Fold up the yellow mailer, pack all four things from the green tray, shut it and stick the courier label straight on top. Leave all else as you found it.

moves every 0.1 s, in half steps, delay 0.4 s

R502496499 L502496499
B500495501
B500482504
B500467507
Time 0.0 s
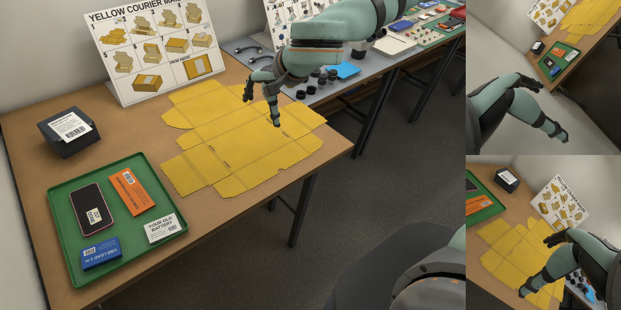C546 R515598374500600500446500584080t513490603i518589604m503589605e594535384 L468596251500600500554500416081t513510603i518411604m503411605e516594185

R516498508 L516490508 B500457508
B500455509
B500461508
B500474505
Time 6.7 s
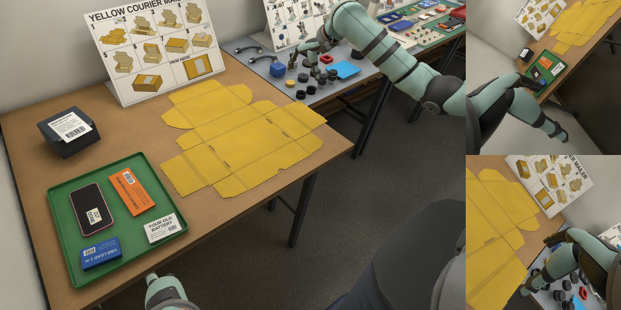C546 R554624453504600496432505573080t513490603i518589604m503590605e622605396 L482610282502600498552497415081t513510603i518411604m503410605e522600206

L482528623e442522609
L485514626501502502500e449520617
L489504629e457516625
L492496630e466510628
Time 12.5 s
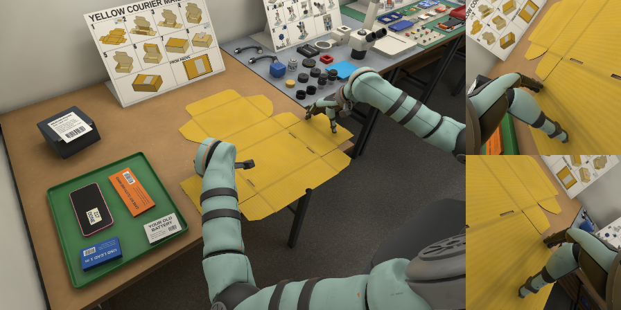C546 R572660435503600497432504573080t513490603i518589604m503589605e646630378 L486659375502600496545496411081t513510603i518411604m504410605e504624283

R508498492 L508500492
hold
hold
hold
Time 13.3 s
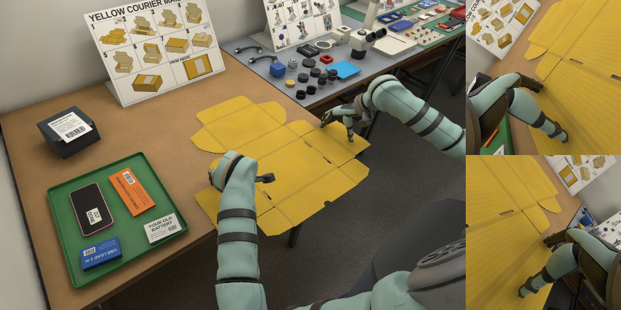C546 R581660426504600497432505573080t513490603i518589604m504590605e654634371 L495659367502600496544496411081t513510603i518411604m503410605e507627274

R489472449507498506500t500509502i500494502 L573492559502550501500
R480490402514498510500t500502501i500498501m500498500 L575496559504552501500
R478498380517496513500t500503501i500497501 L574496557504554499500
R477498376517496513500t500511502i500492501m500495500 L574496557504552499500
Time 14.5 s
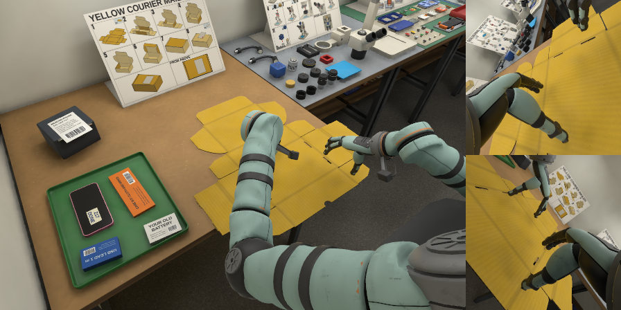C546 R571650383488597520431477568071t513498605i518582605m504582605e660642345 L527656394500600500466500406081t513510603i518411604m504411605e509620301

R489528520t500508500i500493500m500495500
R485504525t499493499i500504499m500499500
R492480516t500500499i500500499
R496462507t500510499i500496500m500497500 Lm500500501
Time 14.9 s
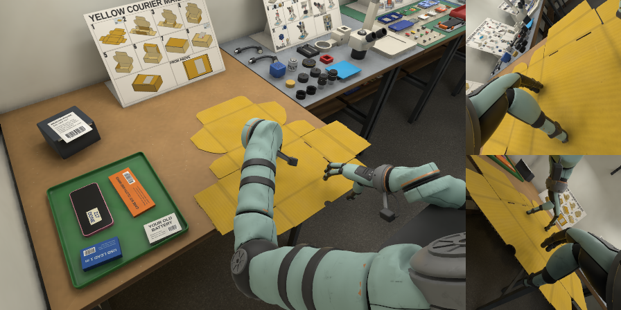C546 R567658370483595526431470565057t513506606i518574606m503577605e663642340 L528660395500600501464501407081t513510603i518411604m503411605e511622302

R496454509t501527496i500485499m500492499e483500508
R492454514t502532494i499482498m500490498e479500523
R489458520t503536490i499481496m500490498e476500527 Lm502501501
R483462525t502521494i500493498m500496499e473498532 Lt504499500
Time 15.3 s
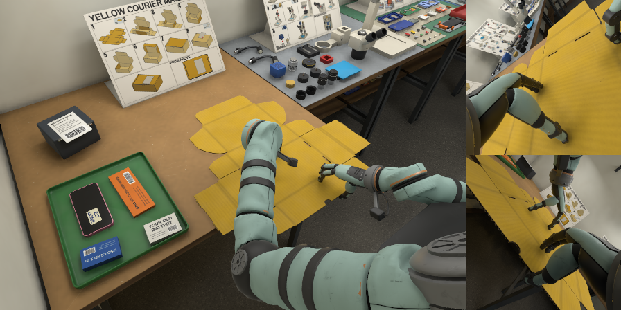C546 R565661374483595526430470565054t513506605i518571606m503574605e661642343 L528660395501600502465502407081t513511603i518411604m503410604e511622301

R480466530t498487503i501510502m500500502e470496536 Lt505499501m503502502
R476472535t498481504i501511503m500499502e469492539
R473478538t498481503e469492539 Lt505499501
R472486542502500501500t498492500 Lm502504501
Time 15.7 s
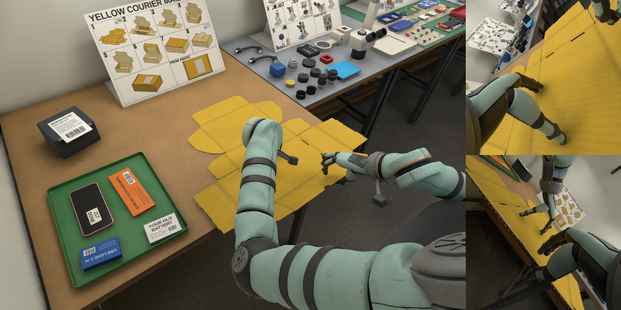C546 R564652376483595525430470565020t514526602i517554604m503564604e658642346 L528660395500600500465500406081t510511603i518411604m502409605e511621302

R472498542t498500500 Lt504500500m502505501
R472508542t498506501 Lm503506501
R475518541t499511501 Lm503507502
R478524536t500515500 Lm503508502
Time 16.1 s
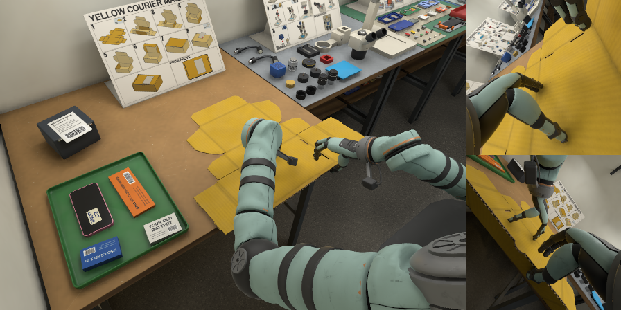C546 R559646383483595525430470565040t513509605i518561605m503563605e651641354 L528660395500600501465501406081t512510603i518411604m503407605e511621302

R488516522t500517500 Lt501500500m503509502
R497506510t500516499
Rt500515498 Lm503510502
R499498502t500515498 Lm503511502
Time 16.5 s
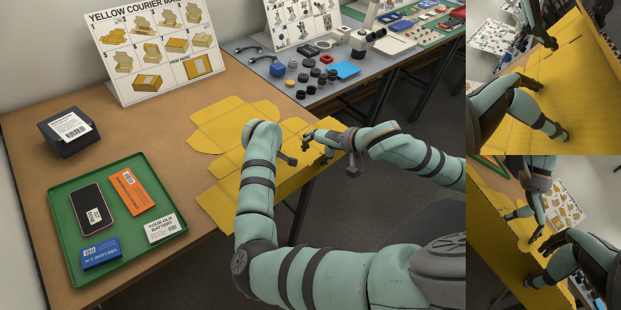C546 R553648392483595526430470565046t512503605i518562606m503562605e646639360 L528660395500600502465502406081t514510603i518411604m503407605e511622301

Rt500514498 Lt500499500
Rt501512498 Lm503511502
Lm502511502
Lt500498500m502512502
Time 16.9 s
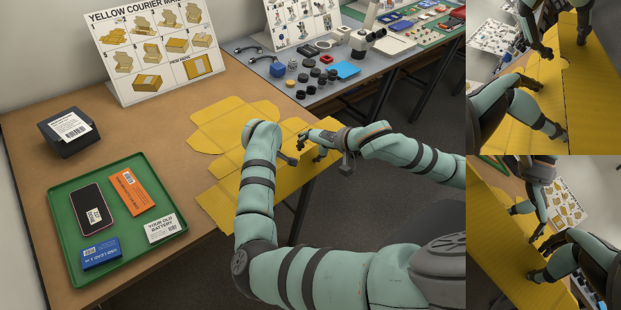C546 R551651395483595526430470565036t512513605i518562606m503562605e646638362 L528660395501600502465502406081t514511603i518411604m503407605e511622301

Rt501507498
Lt499498500m502512502
Rt501506499 Lt499497501m502512502
Rt501505499 Lt499497501
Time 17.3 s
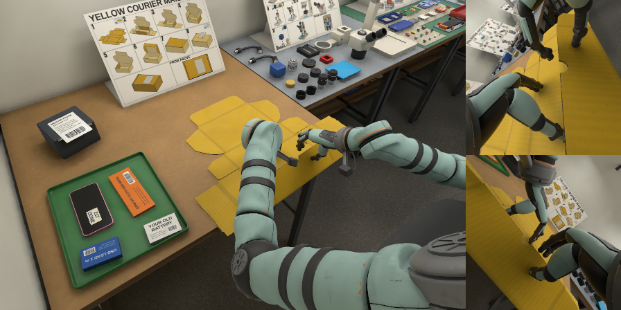C546 R551651395483595526430470565029t512520604i518562606m503562605e646638362 L528660395501600502465502406081t514510603i518411604m504409605e511622301

Lt500496501m501512502
Rt501504500 Lt500496501m501512502
Rt501503500
Lt500498500
Rt501502500 Lt500498500m501512502
hold
Rt502501500
Lm500512501
Rt502501500
Rt502500500
Lm500511502
Rt501499500
hold
Lm500510502
Rt501499501
R506490491t501498501i500501500m500501500
R514478477i500500499m500500499e506504491 Lm500509502
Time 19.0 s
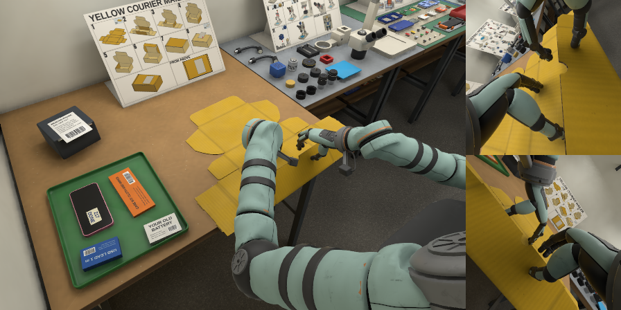C546 R551650395483595526430470565030t513518604i518562606m503562605e646638362 L528660395501600502464502407081t513507603i518411604m504412605e511622301

R521474466t501497500i500501500m500501500
R525478461t501500500i500499500m500499500
R527482460t501499499i500502500m500502500 L495486488496496501500
R528486458 L489448480496492501500t500495501i500502501m500512501
R536476472494496498500t499500500 L488416474498488501500t500502501i500501501m500501500
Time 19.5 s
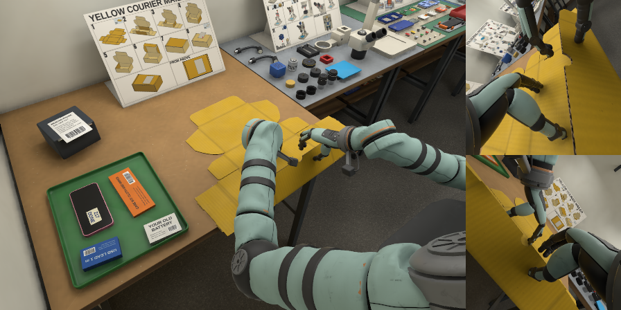C546 R553648393483595526430469565033t513516605i518562605m503562605e646638361 L528660395501600502464502407081t513507603i518411604m504412605e511622301

R552458497486490498500t499500500e526498505 L488408466498486501500m500497498
R567458522485484494500e535492526 L489428449502482501500t500499501i500505501m500497499
R576474541489480489500e548484539 L487458430506476502500i500505501
R579486552494478484500e560476549 L487478416505474503500t500494500i500509500m500504500
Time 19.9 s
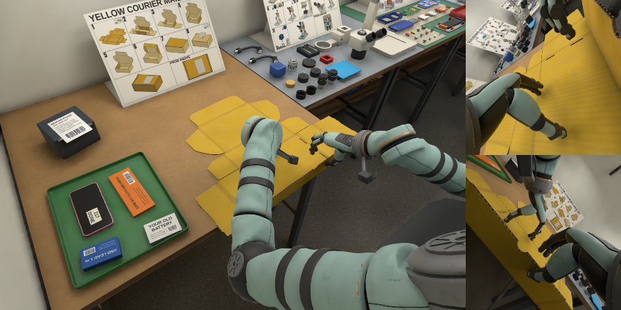C546 R558645384482595526430469565035t514515604i518563605m503563605e650641354 L527655394501600501467501406077t513505603i518411604m504420607e509621300

R581492554496478482500e567470553 L486486413505472503500t500495500i500506499m500505500
R562494541497484487500 L488488414507472504500t499491500m500510500
R528496518 L488488412508472502500t499489500i500506499m500510500e510520416
R505496503 L488490414506472502500t500489500i500510500m500512500
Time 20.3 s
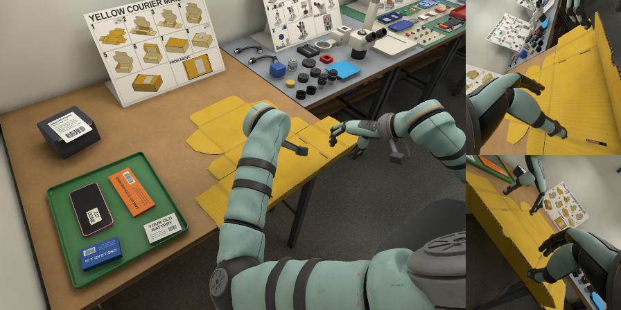C546 R572638388484598515422478559036t513515604i518564605m503564605e659639358 L524641383499600504481503402074t513505605i518418606m504418606e503620291

L488490414505474503500t500490500i500511500m500505500
L490492435505480503500t500492500i500504500m500506500
L497494472t500497500i500504500
L502498494t500497500
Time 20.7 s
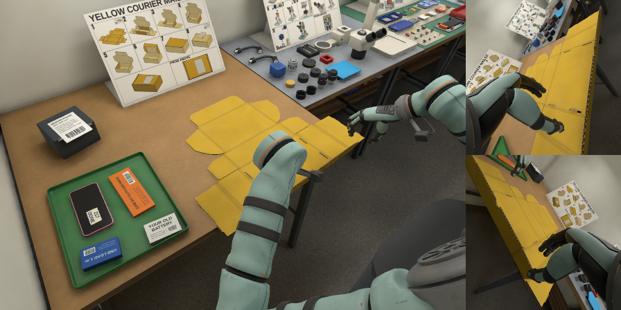C546 R584637396491599512414487550036t513515604i518564605m503564605e669635366 L521638364496599509502509400058t513496605i517425606m504427606e503624272

Lt500497499i500506499m500502499
L501498498t501488497i500509498m500505498
Lt500499500i500499500m499500500
R501498496
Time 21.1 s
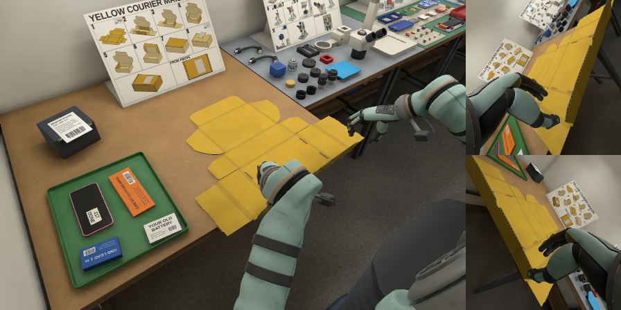C546 R584637396492599512414487550036t513515604i518564605m503564605e669635366 L519637351492599512515513402039t513486605i517434606m504435606e505626259

L501496496i500495501m500498501
R501498498 Lt500503500m500499500
R501498498 L501498498
Lt500501500
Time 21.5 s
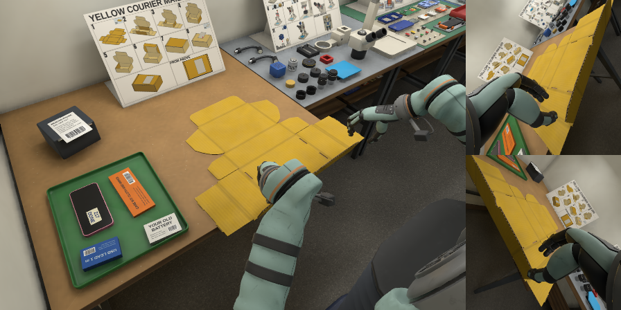C546 R584637396492599512414487550036t513515604i518564605m503564605e669635366 L519637351492599512515513402027t513479603i517441604m504439604e505626259

hold
R502502501t500501500 L505500497500496500500t500499500i500501500
R506516508500498500500t500506499i500497500m500499500 L519516492500484500500t500499500m500501500
R510528515500496500500t500502500i500498500m500498500 L528530489501476498500m501500500
R510532511t500507499i500496500 L520532493502482499500t500494499i500504499m500502499
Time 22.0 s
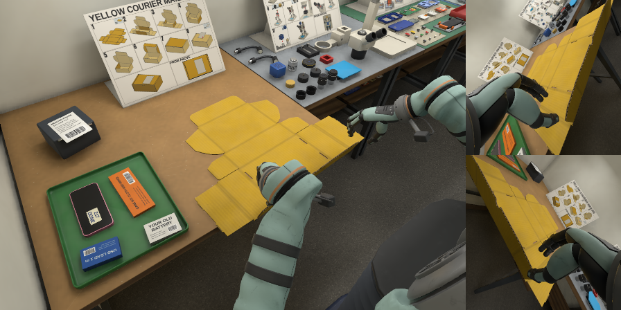C546 R584637396492599512415487550036t513515604i518564605m503564605e669635366 L519637351492599512515513402036t513485604i517437605m503436605e505625258

R503532505499502502500t501513497i500492498m500495499 L506530500500490500500t500498500i500502500m500503500
R498532501499506502500t500502500i500499500m500499500 L499530502500494500500t500494499i500504499
R498528501t500508498i500494499m500496499 L498528501t501486497i500509498m500505499
R500514500500502500500t499496502i500501501m500499501 L500516500t500497500i500504500m500504500
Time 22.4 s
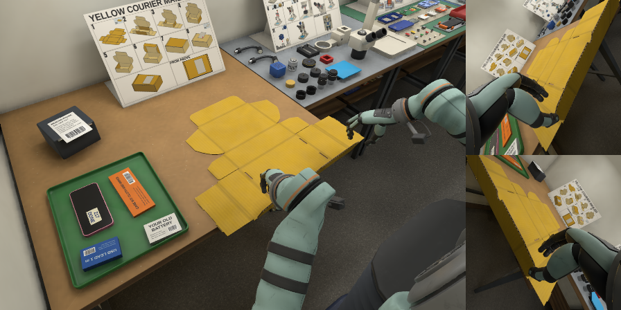C546 R585642398492599511414487549031t513518604i518562605m503563605e672634365 L522642350492599511527513405034t513484604i517438605m504437605e511630258

Rt499500502i500498501m500496501 Lt500499501i500502501m500504500
Rt500499502i500498501m500497501 Lt500502502i500500502m500503501
Rt500503500i500496500m500495500 L501496498t500499501i500503501m500504501
Rt500505500i500495500m500495500 Lt500497500i500505500m500504500
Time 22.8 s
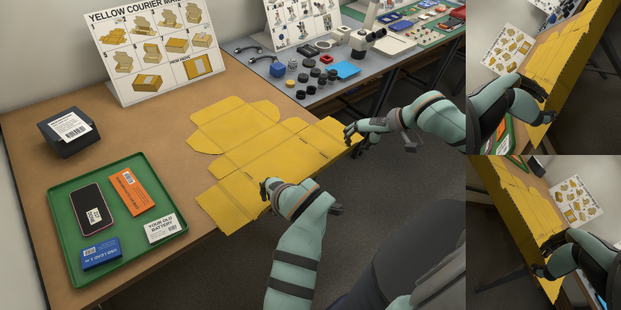C546 R585649399491599511415487551020t513526603i518557604m503559604e674635362 L522648350492599511531513406019t513475603i517444604m504441605e515632256

Rt500505500i500495500m500495500 Lt500495500i500507500m500505500
Rt500504500i500495500m500495500 Li500507500m500506500
Rt500505500i500495500m500495500 Lt500496500i500506500m500505500
Rt500505500i500494500m500495500 Lt500496500i500507500m500505500
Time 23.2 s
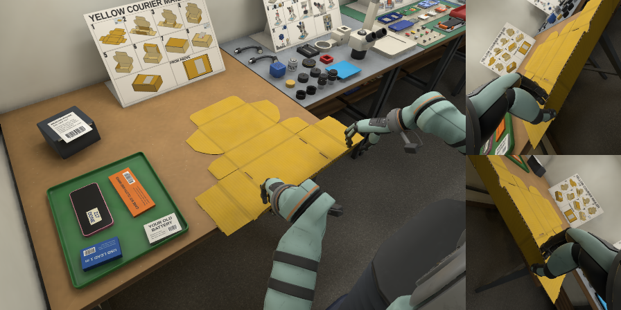C546 R585649399491599511415487551017t513525605i518554605m503555605e674635361 L522648350492599511531513406017t513475605i517446606m504445606e515632255

R501498498t500505500i500494500m500495500 Lt500496500i500506499m500506500
Rt500501500i500499500m500494500 Lt500501500i500502499
R498498499500496500500t500503499i500498499 L500498500499504502500t500495498i500505498m500501499
R492498508504480499500t502520492i499486494m500495497 L494498509499522504500t502479491i499515493m500505496
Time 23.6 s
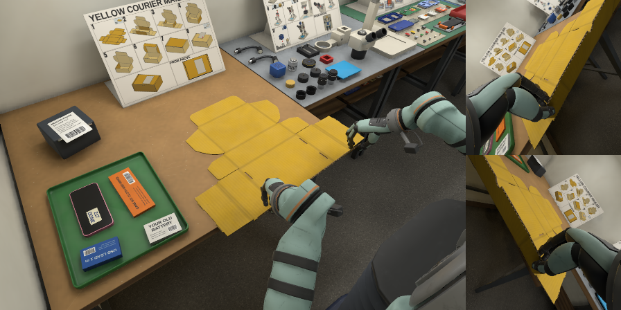C546 R585649399491599511415487551006t513531605i518549606m503549605e674635361 L522648350492599511531513406006t513471605i517453606m504451606e515632255

R485498517507462498500t504534482i498477488m501492494 L487498517500540506500t504465482i498524488m501509494
R480498520507456496500t506540474i497472484m501490492 L484498521500546508500t506461475i498528483m501511493
R481500518507456496500 L484500521498548508500t505464477m500508495
R482502512507456496500 L488500522496548507500i498529482
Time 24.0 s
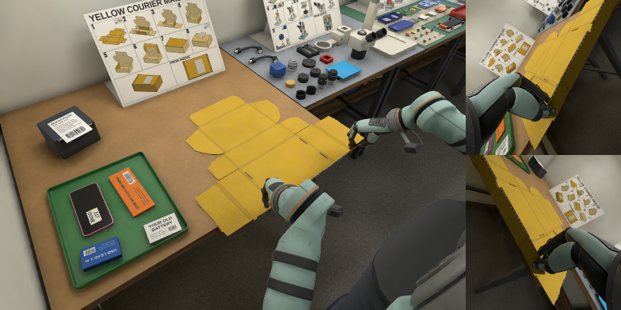C546 R584649399491599511414487548001t513531605i518548606m503543606e674635362 L522648351491599511527513405003t513471605i518455606m504456605e514631255

R481502508507456496500m501491495 L492498521496548507500
R479502501507456496500t504536475i498472483e485478535 L498498522499548510500t502465477
R477502494511458497500 L504496526501548511500
R474502489513460497500 L507496527503548513500
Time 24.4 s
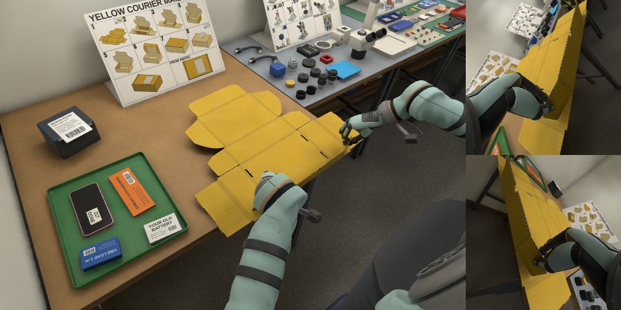C546 R581648403490598514403487522000t514535604i518546605m503542603e675628374 L519648355490599513497513401000t515466604i517456606m504460602e501622257

R473502485515462498500 L514498526505546514500
R471502478517462498500i498474484m497489493 L520500526504546516500i497527484m498510494
R468502471517460498500 L528500526504546518500
R468502465516458496500i498476485m497487492 L538502522502544517500
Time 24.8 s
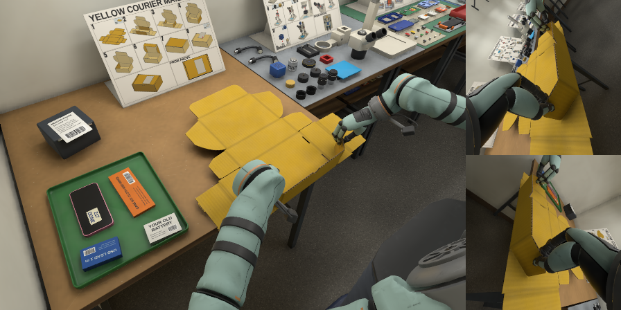C546 R575648404487597518402490485000t515535604i518545605m507543604e673623383 L519648361487598517456510411000t515467604i518457605m507458603e492612263

R469502459512458493500 L545502516498544516500
R476502457507456487500t510537475i498479487m500485491e455490521 L548500506491544512500i497523486
R486500459498456483500t511538475i498481489m499484490 L544500499484544504500t509462476i498520487m502513492
R492498469489460479500i498484491m499482490 L534498497476540496500
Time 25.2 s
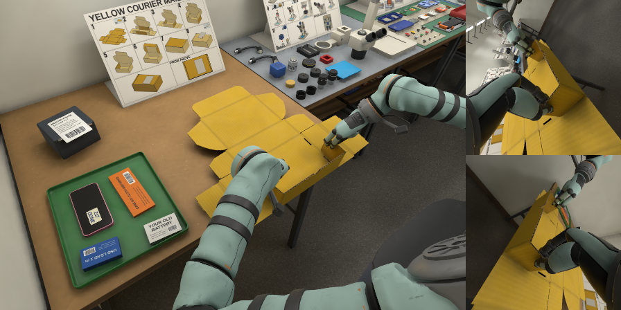C546 R569648399482595526411496455000t510535604i517542604m504545605e667620387 L523648367482595526427505432000t512467604i518459605m503457604e489608272

R494496476481464476500t515539475i499487493 L526496496471538492500i498516490m502515491e505482561
R494496476481462478500 L523496498472538490500
R492496475484460481500t517539474i499489493 L526496496475540491500t514461475i498514491
R492496477490456485500 L523496498483544495500i499513492m501516490
